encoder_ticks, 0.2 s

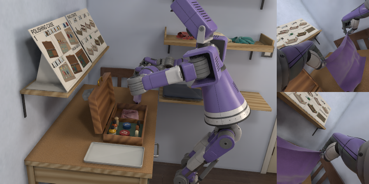R joints 21 48 -5 121 5 -36 44, 548 -294 201, 67 2 -74, 74 2 67, 0, tips 15 42 122, 17 54 125, 7 45 63, -10 43 56. L joints 90 23 -93 121 -1 -78 84, 487 -82 198, 49 -18 -85, -79 31 -52, 0, tips 16 -41 123, 17 -55 124, 6 -45 62, -10 -43 56. Torso joints 463. Base. Camera -147 1474 826, 34 -85 -39, -92 -39 5
2286,2591,1987,3423,2102,1636,2546,0,15,42,122,17,54,125,7,45,63,-10,43,56,3076,2314,990,3429,2036,1155,3009,0,16,-41,123,17,-55,124,6,-45,62,-10,-43,56,463,0,0,2048

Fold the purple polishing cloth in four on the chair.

2351,2588,1932,3380,2131,1611,2529,0,17,55,117,20,38,117,7,44,63,-10,43,56,3073,2324,997,3388,2061,1206,3000,0,17,-56,117,20,-39,117,6,-45,63,-10,-43,56,463,0,0,2048
